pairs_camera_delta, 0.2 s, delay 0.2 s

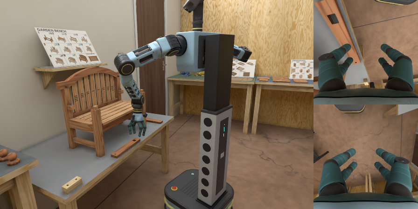R 470 -338 1723, 2 96 27, -71 -18 68, 44, tips 19 -30 131, 19 30 131, -19 30 131, -19 -30 131. L -130 189 1305, -4 100 7, 77 7 -63, 66, tips 19 41 131, 19 -41 131, -19 -40 131, -19 41 131. Base. Camera 648, -3 -96 -27

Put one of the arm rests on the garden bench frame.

R: position x=+0 y=+0 z=+0 rotation rx=+0.0 ry=+0.0 rz=-0.1 grip=+1 thumb thumb_x=+0 thumb_y=+0 thumb_z=+0 middle middle_x=+0 middle_y=+0 middle_z=+0 ring ring_x=+0 ring_y=+1 ring_z=+0 | L: position x=-76 y=+38 z=+24 rotation rx=+11.7 ry=-10.3 rz=-5.3 grip=-1 thumb thumb_x=+0 thumb_y=-1 thumb_z=+0 index index_x=+0 index_y=+0 index_z=+0 ring ring_x=+0 ring_y=+0 ring_z=+0 | base forward=+0 left=+0 turn_left=+0.0
